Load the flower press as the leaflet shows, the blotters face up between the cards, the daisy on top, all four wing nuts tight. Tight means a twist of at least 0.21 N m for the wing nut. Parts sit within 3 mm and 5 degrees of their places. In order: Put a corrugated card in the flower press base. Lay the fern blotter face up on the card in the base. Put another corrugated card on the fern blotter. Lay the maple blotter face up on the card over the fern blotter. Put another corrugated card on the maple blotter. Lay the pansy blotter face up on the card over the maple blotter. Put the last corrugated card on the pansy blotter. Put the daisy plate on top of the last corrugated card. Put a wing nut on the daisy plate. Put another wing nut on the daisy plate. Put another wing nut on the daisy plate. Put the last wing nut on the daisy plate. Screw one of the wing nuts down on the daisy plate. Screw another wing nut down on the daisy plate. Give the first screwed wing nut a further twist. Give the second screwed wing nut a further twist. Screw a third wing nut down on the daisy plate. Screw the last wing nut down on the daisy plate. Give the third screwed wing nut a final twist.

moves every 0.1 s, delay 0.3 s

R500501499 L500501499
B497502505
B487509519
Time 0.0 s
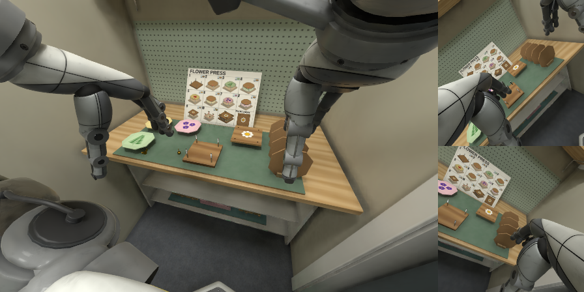C540 R526537293500600500547500588104t509490633i525612635m507613635r489613631e600486262 L466540297500600500453500412104t509510633i525388635m506387635r489387631e371510290 E527539

B476517536
L495500496 B466522551
B460525559
B458527562
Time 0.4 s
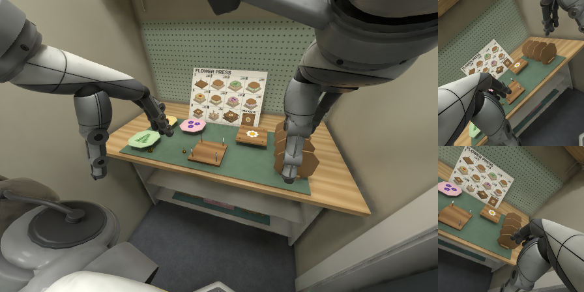C540 R526537293500600499547501588104t509490633i525612635m507613635r489613631e599486262 L466540296499600500453499412104t509510633i525388635m507387635r489387631e369509290 E527539

B461525558
B467521549
R503501499 B478515534
B490507515
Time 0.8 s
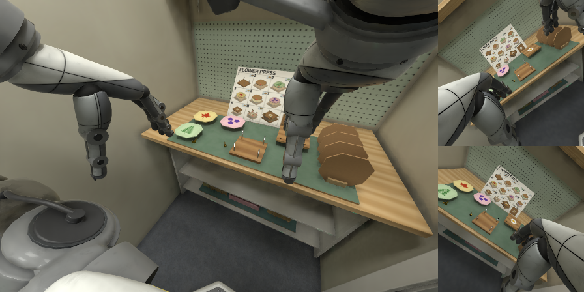C540 R526537293500600500547500588104t509490633i525612635m507613635r489613631e601486262 L467540296500600500453500412104t509510633i525388635m506387635r489387631e371510290 E527539

hold
hold
hold
hold
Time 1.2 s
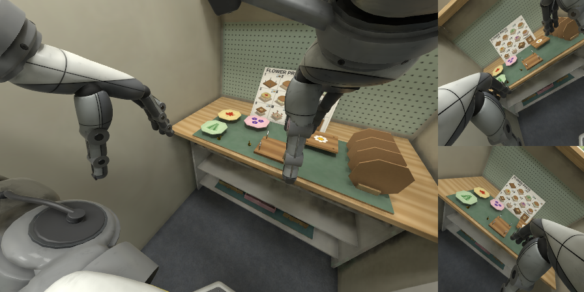C540 R527537293500600500547500588104t509490633i525612635m507613635r489613631e600486262 L467540296500600500453500412104t509510633i525388635m507387635r489387631e371509290 E527539

hold
hold
hold
hold
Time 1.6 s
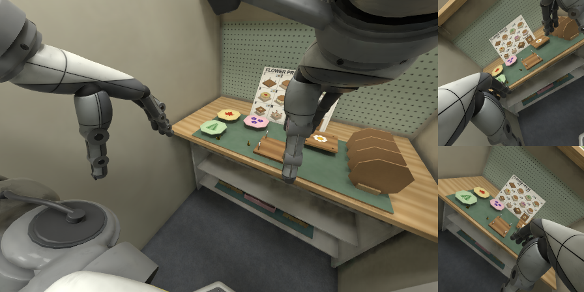C540 R526537293500600500547500588104t509490633i525612635m507613635r489613631e600486262 L466540296500600500453500412104t509510633i525388635m507387635r489387631e371509290 E527539

L502500499498498498500
L505500500495495495500
L508500501492493493500
L511499503490490491500
L513498505487487490500
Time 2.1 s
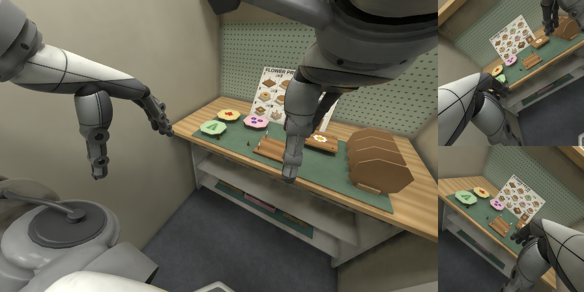C540 R526537293500600500547500588104t509490633i525612635m507613635r489613631e600486262 L467540296502600498455499411104t509510633i525388635m506387635r489387631e371510291 E527539

L515498506484484487500
L517497509482481485500
L518497514480478484500
L519496518477474483500
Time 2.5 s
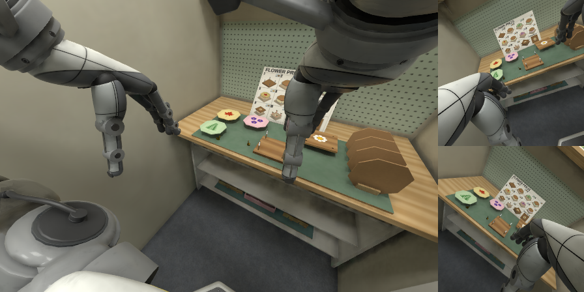C540 R526537293500600500547500588104t509490633i525612635m507613635r489613631e600486262 L473539298517597481469487406104t509510633i525388635m506387635r489387631e372509291 E527539

L519496523474470483500
L518497530472466483500
L516499538470463482500
L513502545468459482500e502503509
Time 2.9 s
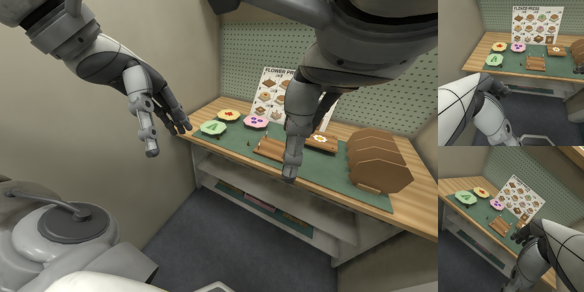C540 R526537293500600500547500588104t509490633i525612635m507613635r489613631e600486262 L482537304549579463497459409104t509510633i525388635m507387635r489387631e373508293 E527539

L508506552466456483500e502502507
L502512559465453485500e503500506
L494519564463449485500e503501506
L487525566462448485500e501502506
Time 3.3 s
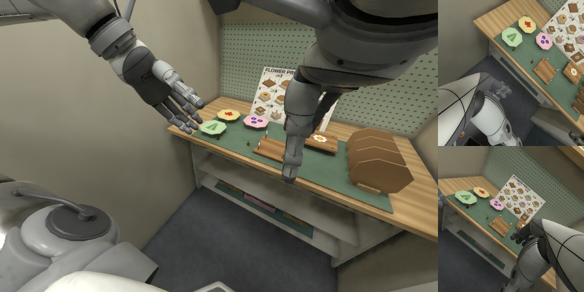C540 R526537293500600500547500588104t509490633i525612635m507613635r489613631e600486262 L490535322585545473526419447104t509510633i525388635m506387635r489387631e374509296 E527539

L498510557462456475500e497517515
L518483544462467461500e493540530
L527466540460474453500
L525466544456478453500
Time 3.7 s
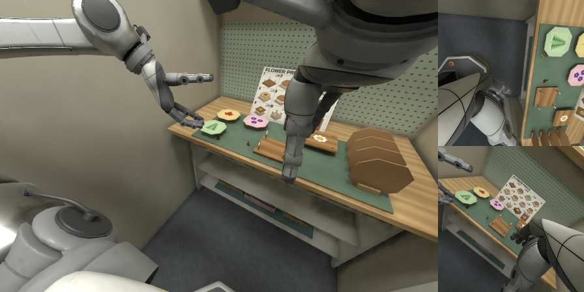C540 R526537293500600500547500588104t509490633i525612635m507613635r489613631e600486262 L489542353595521524517404520104t509510633i525388635m507387635r489387631e374512301 E527539

L521475550452480456500e509563545
L520488553448482459500e517561543
L522504553445485463500e523561541
L522515552444486467500
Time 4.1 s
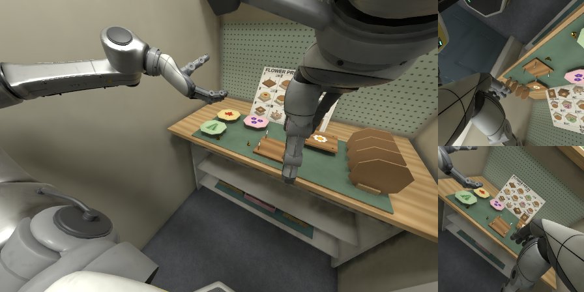C540 R526537293500600500547500588104t509490633i525612635m507613635r489613631e600486262 L498529373581491558446449567104t509510633i525388635m506387635r489387631e374537319 E527539

L518520550445484473500
L513526544448481479500
L502527539456479487500e520523516
L492527533465478494500e515516511
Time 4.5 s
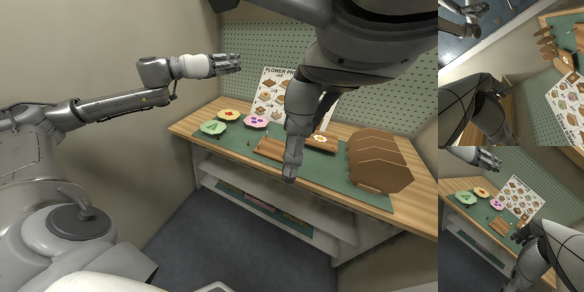C540 R526537293500600500547500588104t509490633i525612635m507613635r489613631e600486262 L507532398564515575427540555104t509510633i525388635m506387635r489387631e386558334 E527539

L486530526469478499500e513512509
L485532518471480500500e512510508
L486533510472482502500e509507506
L487533504473483503500e512506508
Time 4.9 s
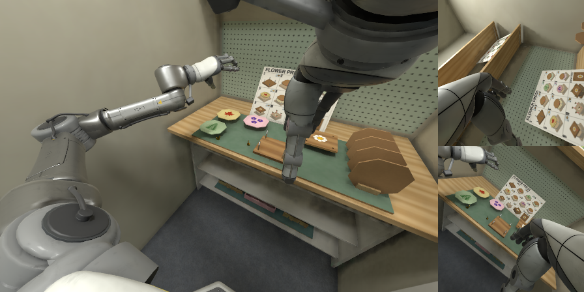C540 R526537293500600500547500588104t509490633i525612635m507613635r489613631e600486262 L505547415546554570428569494104t509510633i525388635m506387635r489387631e392566339 E527539

L488532498475485504500e509505506
L489529493478488505500e509504506
L490526489479489506500e509502506
L491524487481491506500e508502505
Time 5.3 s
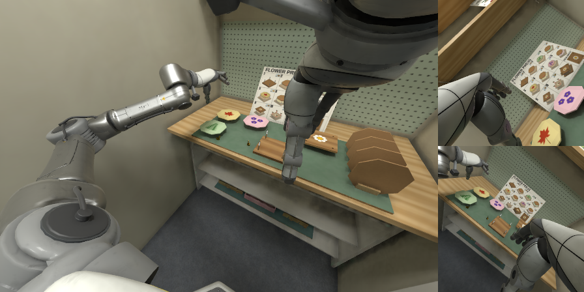C540 R526537293500600500547500588104t509490633i525612635m507613635r489613631e600486262 L498564419528582550434554448104t509510633i525388635m506387635r489387631e396569341 E527539

L492520487484492505500e507503504
L493517487486494505500e507503504
L494513488488495505500e506500504
L495510489491496504500e505501503
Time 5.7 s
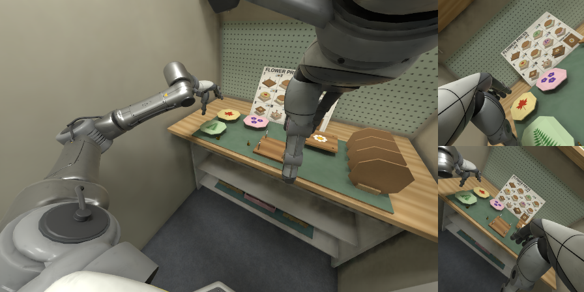C540 R526537293500600500547500588104t509490633i525612635m507613635r489613631e600486262 L493576414515595526440529425104t509510633i525388635m506387635r489387631e399570343 E527539

L496508491493497504500
L498506494495498503500
L499502497
L500500498
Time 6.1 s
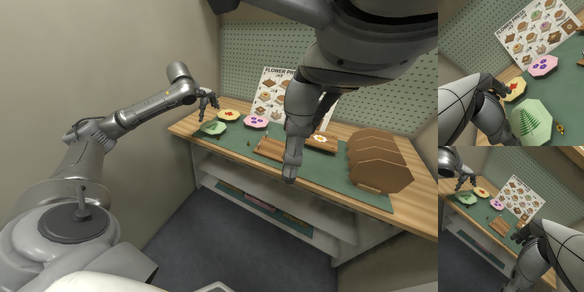C540 R526537293500600500547500588104t509490633i525612635m507613635r489613631e600486262 L490582409507599511445513418104t509510633i525388635m506387635r489387631e401571344 E527539

hold
hold
hold
hold
L500500498
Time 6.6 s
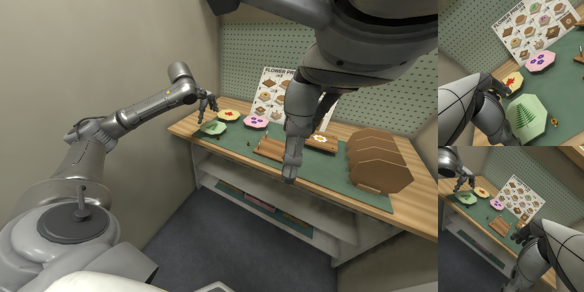C540 R526537293500600500547500588104t509490633i525612635m507613635r489613631e600486262 L489583408505600508446509417104t509510633i525388635m506387635r489387631e401571344 E527539

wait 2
E499500
E486497
E459493
E429487
E411484
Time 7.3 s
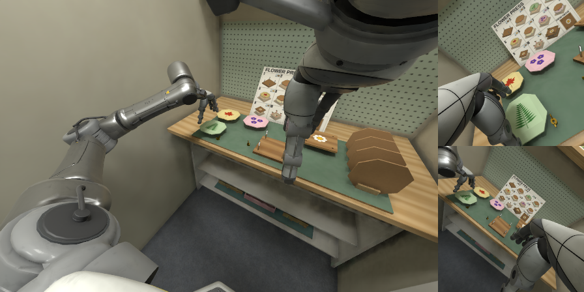C539 R526537293500600500546500589104t509490633i525612635m507613635r489613631e599486263 L487583408505600508447509416104t509510633i525388635m506387635r489387631e400571343 E526538

E414485
E438489
hold
hold
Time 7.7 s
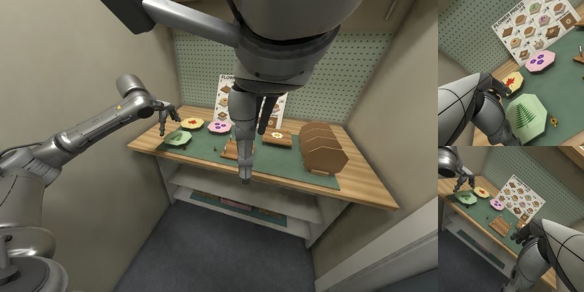C536 R503539298500600500515500599104t509490633i525612635m507613635r489613631e582487294 L429584394502600509477509403104t509510633i525388635m506387635r489387631e368572305 E508535

hold
hold
hold
hold
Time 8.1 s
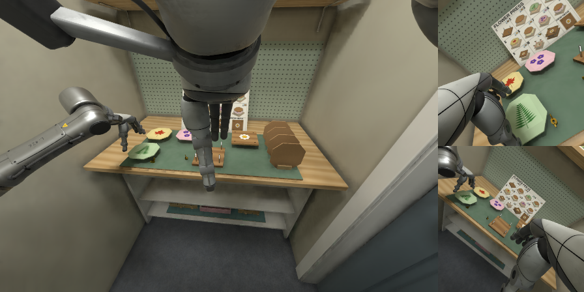C535 R494539298500600500503500600104t509490633i525612635m507613635r489613631e574488303 L410585385501600509488509401104t509510633i525388635m506387635r489387631e359573289 E501534

hold
Lt500502500i500497499m500499500
Lt499510496i500488494m500492496r500496498
Lt498520490i500478486m500482489r500489494
Lt497524485i500476482m500475481r500479486
Lt498519487i500482484m500477481r500473479
Li500492491m500487488r500482484
Lt500505496i500495494
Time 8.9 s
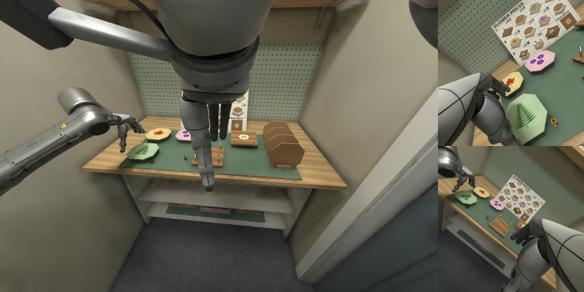C535 R494539298500600500503500600104t509490633i525612635m507613635r489613631e574488303 L410585385501600509488509401104t507524627i525372627m507375628r489380627e359573289 E501534

Lt500502497m500499498r500498497
Lt500501498
hold
Rt500498500i500503499m500501500
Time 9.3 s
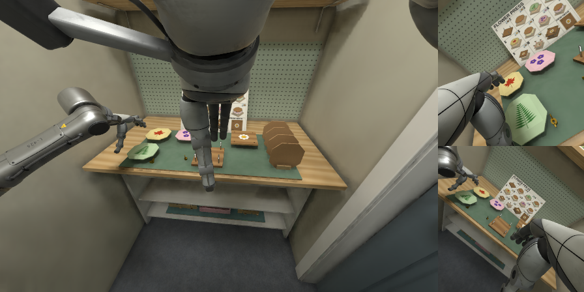C535 R494539298500600500503500600104t509490633i525612635m507613635r489613631e574488303 L410585385501600509488509401104t506538616i525359613m507358613r489358609e359573289 E501534

Rt499490496i500513494m500508496r500504498
Rt498480489i500522486m500513491r500508495
Rt497476485i500525481m500522485r500523484
Rt498481487i500518483m500520484r500524482
Rt499489491i500509490r500517486
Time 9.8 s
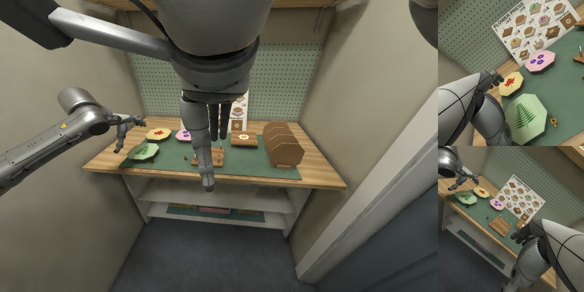C535 R494539298500600500503500600104t508484631i525619632m507617633r489615630e574488303 L410585385501600509488509401104t506539615i525357612m507357612r489357608e359573289 E501534

Ri500504494m500509491r500507493
Ri500502497r500505495
Ri500499501m500499500r500501500 Li500502501m500501501r500501501
R504502502502502502500t500501501i500500501m500499501r500499501e507497495 L501506501t500499501i500501501m500500501r500503503
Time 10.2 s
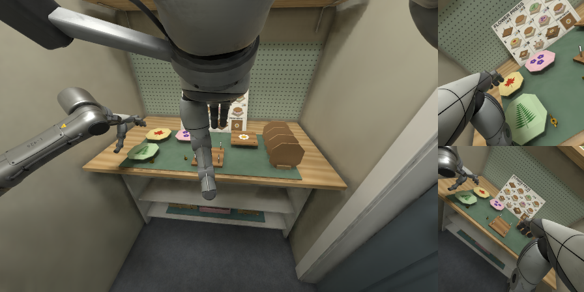C535 R494539298500600500503500600104t506462616i525641614m507639616r489639612e574488303 L410585385501600509488509401104t506539615i525357612m507357612r489357608e359573289 E501534

R509503507505505504500t499505504i500497502m500497502e515492487 L502514505t500496503i500503502m500501501
R518505515509509507500t500501500i500498501m500499501e524493486 L503527512t500500501i500502502m500502502
R527508523513514511500t500501501i500498502e530499489 L503539519t500499501m500502501
R533512528516517514500t500498498i500500501 L504539519t500502498m500502502
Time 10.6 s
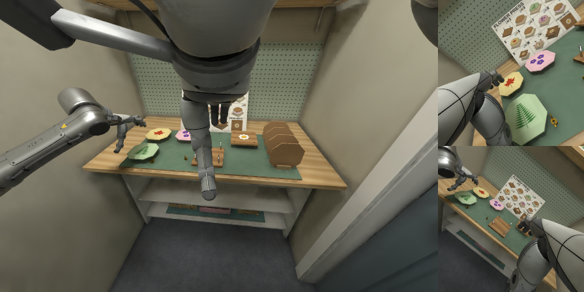C535 R495539299498600502505498600104t506461615i525641613m507641614r489641611e577486300 L410586386501600509488509401104t506539615i525359613m507357613r489359610e360574289 E501534

R536515530518519514500 L503529514t500501499
R537517530519519514500e525506492 L502516507
R537518529519519515500e520501489
R539520529519520515500e513501493
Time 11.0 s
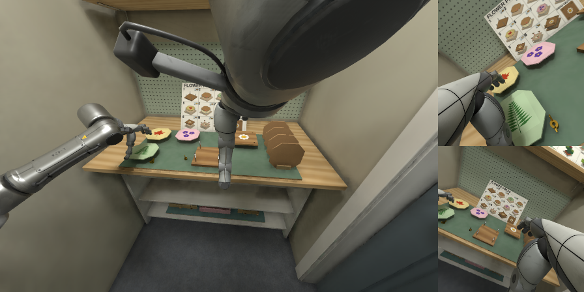C535 R507543311485596524529481594104t506462616i525639615m507640615r489640611e590488296 L412601393501600509488509401104t506538616i525361614m507360614r489360611e364582292 E501534

R539523529518520514500e503499498
R532521524515516511500e495496499
R521514515511511507500e491493501
R513512510508508505500e479480493
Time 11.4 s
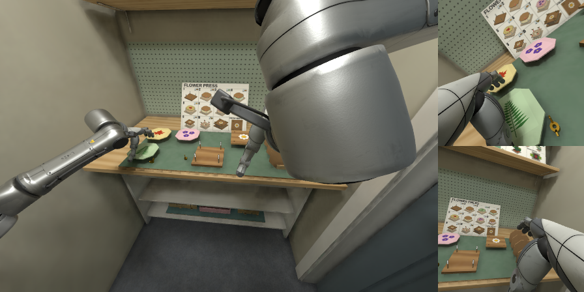C535 R523551325476580555559467574104t506462615i525639615m507639615r489640611e597488293 L412603394501600509488509401104t506539615i525361615m507360615r489360611e364583292 E501534

R512512509506507505500e458457473
R514510509506507504500e443450464
R516509510507509504500e442465476
R525518517511513508500e451496511
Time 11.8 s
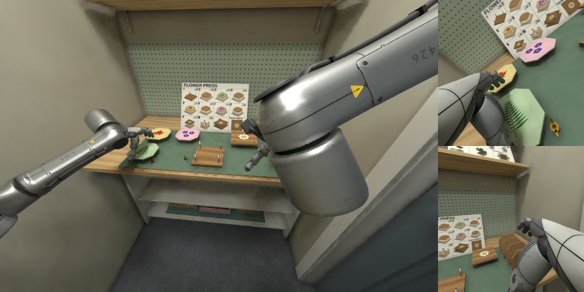C535 R532557333477568569573465559104t506462615i525639615m507639615r489640611e587479288 L412604394501600509488509401104t506539615i525361615m507360615r489360611e364583292 E501534

R535530526515518512500e461524543
R538537531517520514500e473544559
R537539531518520514500e488556560
R536542529519520514500e499564556
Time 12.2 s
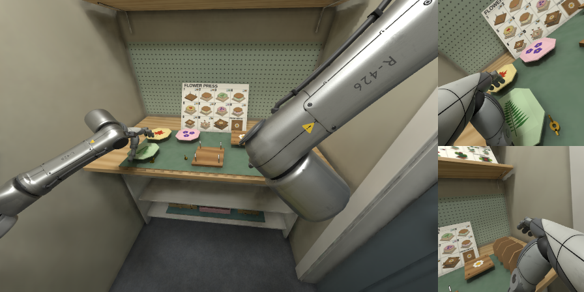C535 R542563341481555581585467542104t506462615i525639615m507639615r489640611e568476292 L412603394501600509488510401104t506539615i525361615m507360615r489360611e365583293 E501534

R535544529519520514500e506566548
R532545529518519514500
R529542527516517513500
R522532519512513510500
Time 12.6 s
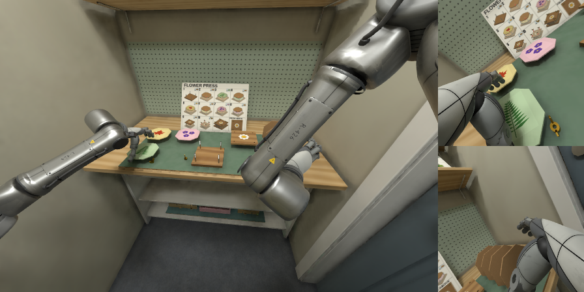C535 R558579354498529596598480508104t506462615i525639615m507639615r489640611e567501315 L412604394501600509488510401104t506539615i525361615m507360615r489360611e364583292 E501534

R513520511508508506500
R506509504
R502503501
hold
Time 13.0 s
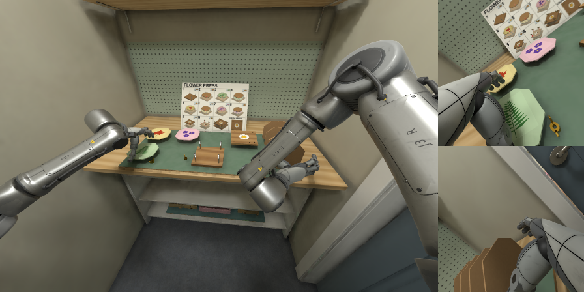C535 R570593364517509598598498483104t506462615i525639615m507639615r489640611e572520323 L412604394501600509488509401104t506539615i525361615m507360615r489360611e364583292 E501534

R500501499
hold
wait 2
R500501498
hold
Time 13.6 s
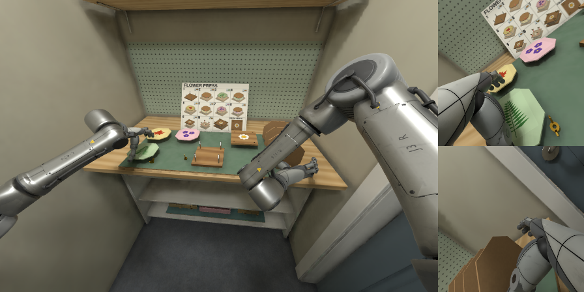C535 R571595365518507598598499482104t506462615i525639615m507639615r489640611e572521323 L412604394501600509488509401104t506539615i525361615m507360615r489360611e364583292 E501534

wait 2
R501501507501501501500t500504502i500496503m500497503r500497503 L501508499t500499500i500503503m500503503r500503503
R502501515t501507505i500493506m500494506r500493506 L501515499t501495503i500506506m500507506r500506506
R502500518t501509509i500490509m500491509r500490508 L500515500t501493507i500509509m500510509r500509508
R502499516t501511509i500489509m500490509r500489509 L500510499t501489509i500511509m500511509r500511509
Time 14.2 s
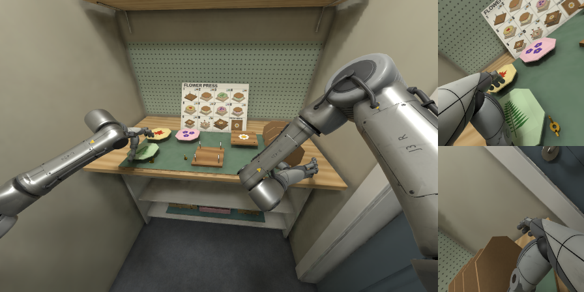C535 R571595365519507598598499481104t506462615i525639615m507639615r489640612e572521324 L412604394501600509488510401104t506539615i525361615m507360615r489360611e364584292 E501534

R502500509t501509506m500492506r500493506 L500505499t501488508i500509507m500510508
Rt500503502i500501499m500501498r500497503 Lt500496503i500506504m500505503r500505504
Rt499505502i500502497m500503496 Lt500499500i500503501m500501499r500501500
Rt499505503 Lt499496502i500504501r500502501
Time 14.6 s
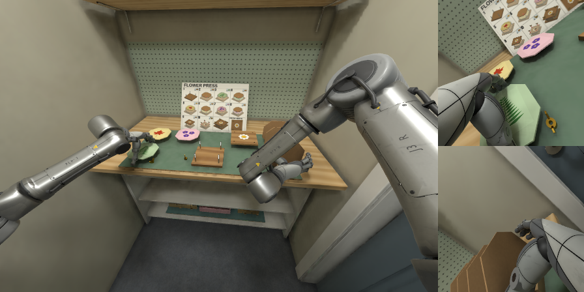C535 R572595373519507598598500481104t506471624i525628625m507629625r489629621e573521323 L412609394501600509488509401104t506530623i525371624m507371625r489371621e365586291 E501534

Rt500506503i500498501m500499501r500498501 Lt499495502m500501499
Rt499504502m500498502 Lt499494503i500504502m500502501r500501500
Rt499504502 Lt499496502i500505503m500503502r500501500
Rt499504502r500499501 L501500499t499496502i500505503m500504503
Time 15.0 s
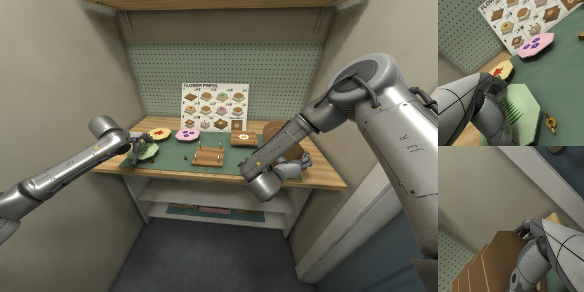C535 R572595373519507598598500481104t507475626i525628623m507631622r489627623e573521323 L412609394501600509488510401104t507527626i525373625m507372625r489373622e365586291 E501534

Rt499504501m500499500 Lt499496502
Rt499504501 Lt499496502
Rt499503501 Lt499496501i500505502
Rt499503502i500499501m500499501r500499501 Lt499495502
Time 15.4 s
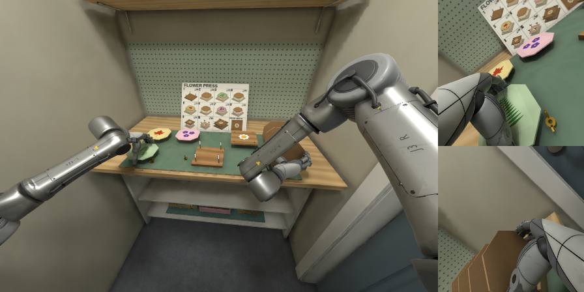C535 R572595373519507598598500481104t507476627i525627625m507628624r489625624e573521323 L412609394501600509488510401104t507524627i525375627m507375628r489374623e365586291 E501534

Rt499503501 Lt499495502
Rt499504502 Lt499496502r500499500
Rt499505501r500498501 Lt499495502
Rt499504501 Lt499495502
Rt499504501 Lt499495502r500501500
Rt499504502i500498501m500499501r500498501 Lt499495502
Rt499505502r500497501 Lt499495502
Rt499506502i500498501 Lt499495502
Rt499506502 Lt499495502r500499500
Rt499505502i500498501 Lt499495502
Rt499505502m500499500 Lt499495502
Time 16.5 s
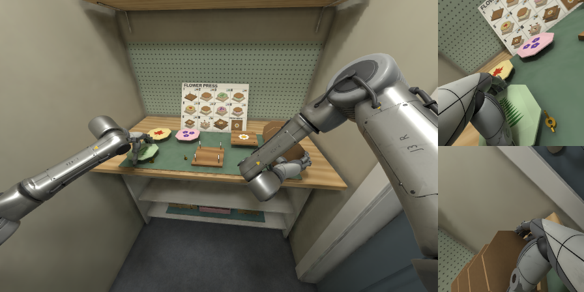C535 R572595373519507598598500481104t507478627i525625626m507625626r489624625e573521323 L412609394501600509488509401104t507524627i525376627m507375628r489374623e365586291 E501534

Rt499505502 Lt499495502r500501500
Rt499506502 Lt499495502
R500501499t499506502 Lt499495502
R500501498502500500500t499505502
R500501496503500500500t499505501
R500500495503500500500t499504501i500497501
R500496496503500500500t499504501
R500490498t499504502i500497502m500499501
R499480499t499504502
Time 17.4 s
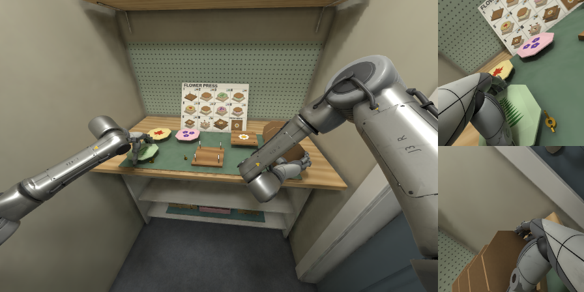C535 R572595372519504598598500481104t508479628i525625626m507625626r489624625e572522324 L412609394501600509488509401104t507524627i525376627m507375628r489374623e365586291 E501534

R498471500499499499500t499505502 Lt500494502r500499500
R493466503496496497500t499505501
R486465507493493494500t499506502
R481466509491491492500t499505502
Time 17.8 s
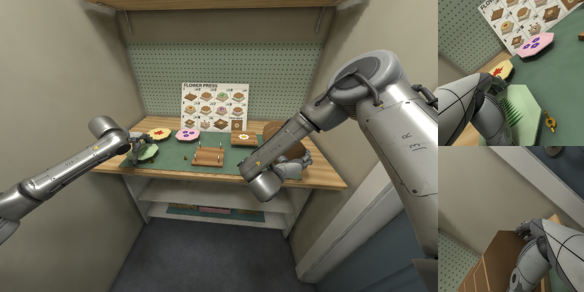C535 R571588372519502598598500481104t507478628i525625627m507625627r489624625e573515321 L412609394501600509488509401104t507523627i525376627m507375628r489374623e365586291 E501534

R479468509489490491500t499505502m500499501r500497501e492462478 Lt499496502i499505503m500502501r500501500
R479473507488489490500t499506502
R479478506488489490500t499506502
R480482505488489491500t499506501 Lt499495502r500499500
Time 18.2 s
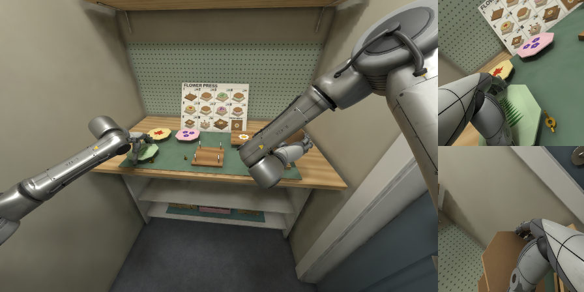C535 R564573375509513599599490493104t507479628i525625627m507625627r489624625e571499312 L412610394501600509488510401104t507522627i525376627m507375628r489373623e365586291 E501534

R481485504488489491500t499505501 Lt499494502
R481488503488489490500t498505501i500497501m500499500e511486484
R481491503488489490500t498506502i500495502m500497501e515490487 Lt499494502r500501500
R481493503488488491500t498505502i500496502m500498501 Lt499495502i500506502
